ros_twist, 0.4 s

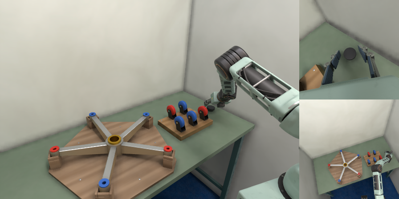R 773 -258 52, 71 -25 -66, -32 -95 1, 70. Base. Camera -143 488 647, 84 -29 -46, -32 -95 1

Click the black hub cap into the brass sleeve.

twist: {linear: {x: 0.000, y: 0.000, z: -0.033}, angular: {x: 0.00, y: 0.00, z: 0.00}}
gripper: {position: 0.071}
cmd_vel: {linear: {x: 0.000, y: 0.000}, angular: {z: 0.000}}
